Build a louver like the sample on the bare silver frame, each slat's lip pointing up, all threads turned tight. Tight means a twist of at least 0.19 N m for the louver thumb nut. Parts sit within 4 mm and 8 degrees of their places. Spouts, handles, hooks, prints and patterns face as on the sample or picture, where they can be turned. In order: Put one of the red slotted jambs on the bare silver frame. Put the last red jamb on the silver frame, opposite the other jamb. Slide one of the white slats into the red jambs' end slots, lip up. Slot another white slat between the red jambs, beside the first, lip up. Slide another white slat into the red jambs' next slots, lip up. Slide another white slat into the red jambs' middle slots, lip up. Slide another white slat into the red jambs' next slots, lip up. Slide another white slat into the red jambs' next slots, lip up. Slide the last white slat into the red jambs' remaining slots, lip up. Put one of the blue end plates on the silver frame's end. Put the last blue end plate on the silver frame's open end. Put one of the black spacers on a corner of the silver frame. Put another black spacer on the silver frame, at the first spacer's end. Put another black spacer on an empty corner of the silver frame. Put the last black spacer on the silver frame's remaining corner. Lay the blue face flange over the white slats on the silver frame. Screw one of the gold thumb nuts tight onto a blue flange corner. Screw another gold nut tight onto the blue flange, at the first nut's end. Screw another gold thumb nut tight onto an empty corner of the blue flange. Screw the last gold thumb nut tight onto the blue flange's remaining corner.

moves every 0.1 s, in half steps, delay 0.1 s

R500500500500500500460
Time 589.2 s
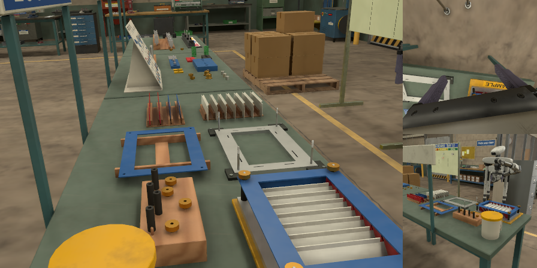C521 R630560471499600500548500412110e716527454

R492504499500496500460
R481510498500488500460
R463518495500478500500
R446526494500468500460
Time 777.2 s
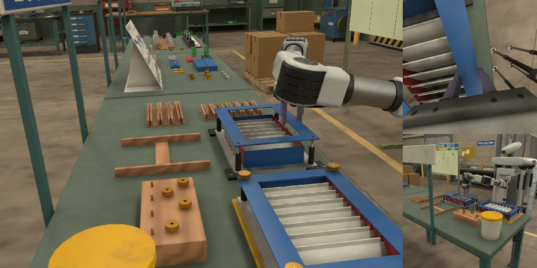C521 R568602533500600501599500513040e550548444

R498516499
R500516500
R500516500
R500514500e498516506
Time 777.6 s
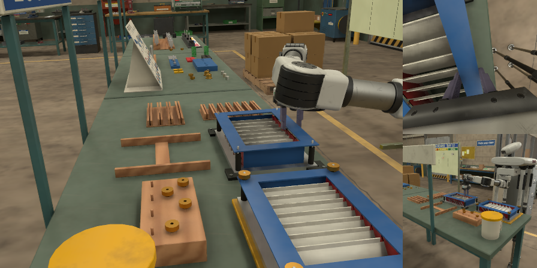C521 R568607533500600501599500513040e550550444

R498508499e497514501
Re499504502
hold
hold
R500496500
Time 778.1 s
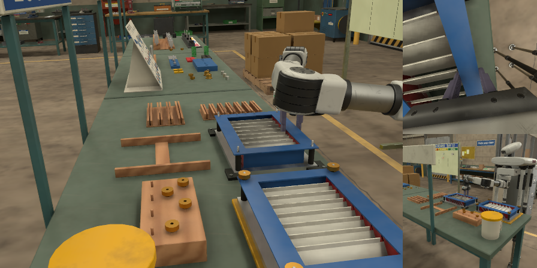C521 R568609533499600500599500513040e550553444

hold
hold
hold
R500500500500500500511
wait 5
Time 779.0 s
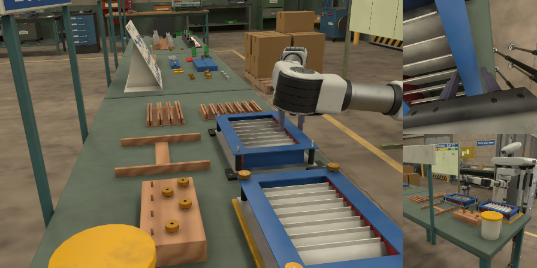C521 R568609533499600500599501513051e550553444

R500492500
R500474500
R495454491500498500500
R480444470500492500500
R463448445500486500489
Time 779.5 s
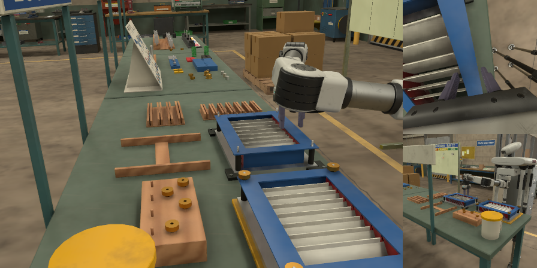C521 R568604533499600501599500513051e550550444

R448468423500482500500
R439488408498478499500
R436500402498476499500
R434502402500476500500
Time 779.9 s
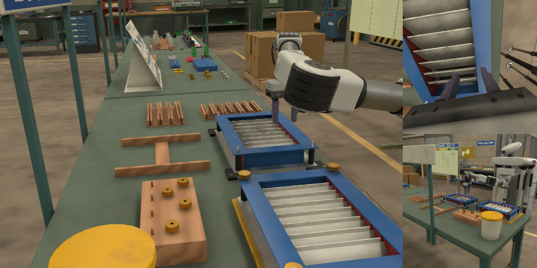C521 R558597519499600501597500525042e553547428

R436502402500476500500
R436500402500476500500e534514417
R436500402498476499500
R434502402500476500500
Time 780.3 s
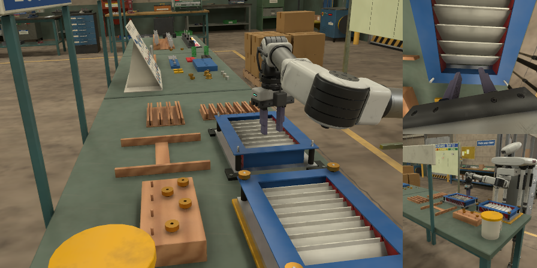C521 R545597499500600501591500541040e559549409

R434502402500476500500
R436500402499476502500
R435500404497476501500
R435502404498476499500
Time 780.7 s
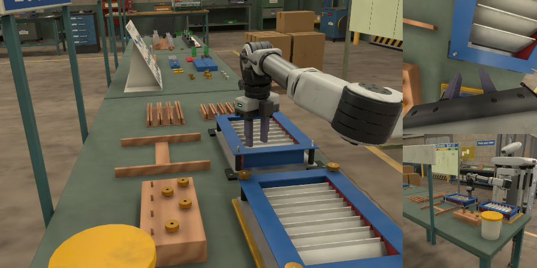C521 R531597479500600501583500556040e567551396

R436502402500478500500
R436500402500476500500
R434500402499476502500
R434500402499476502500
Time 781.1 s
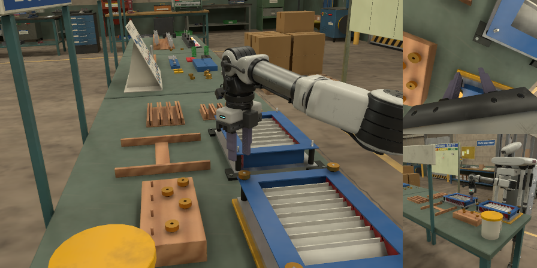C521 R518597459500600501572499569040e573552388

R436502402499476502500
R436502402500476500500e506508492
R436500402500476500500e502510496
R433500403500478500500
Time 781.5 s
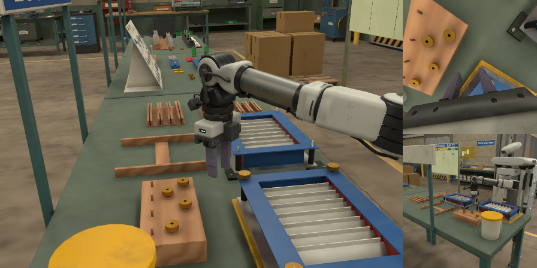C521 R505598439500600501560500580040e576553384

R433500403497478501500
R435502404497476501500
R437504405499476502500
R443510416499480502500
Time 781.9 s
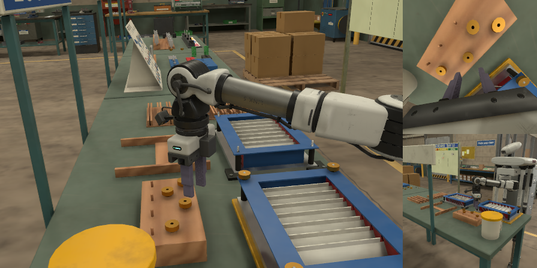C521 R491598419500600500546499589040e575553386

R457516438499486502500
R472516464499490502500
R484512482
R494506493
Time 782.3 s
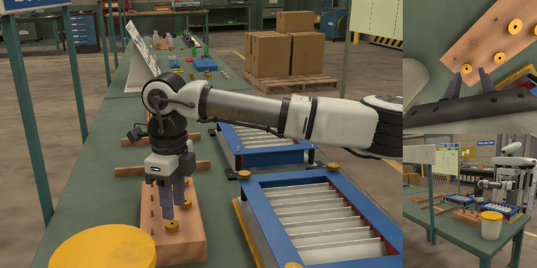C521 R483601405500600501535499594040e571554390

R498502499
hold
hold
hold
hold
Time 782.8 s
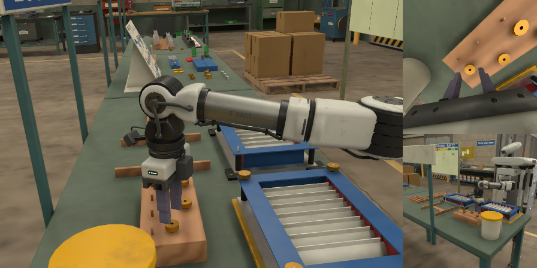C521 R482601405500600501535500594040e571555390

R500516500
R500532500
R500542500
R500536500
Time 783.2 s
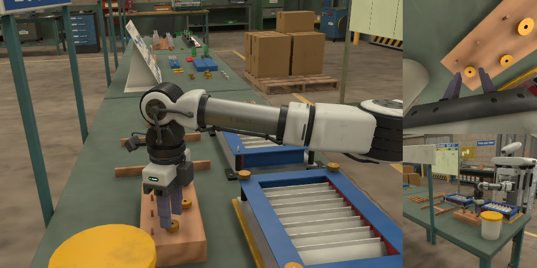C521 R482605405500600500535500594040e571556390

R500520500
hold
hold
R500500500500500500460
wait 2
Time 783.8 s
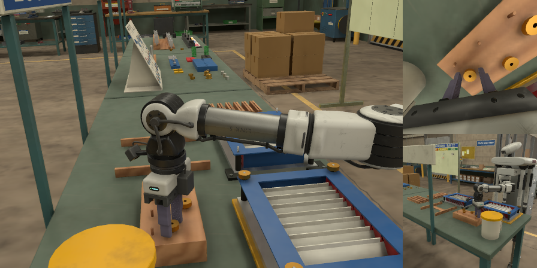C521 R482609405500600500535500594040e571558389

hold
hold
hold
R500490500
R500472500
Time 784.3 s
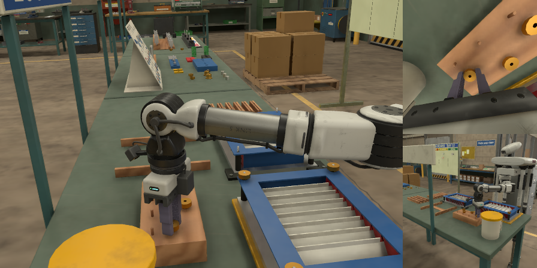C521 R482609405500600500535500594026e571558389

R509448508500496500500
R526432525500492500500
R547440547500484500500
R566466564501476498500
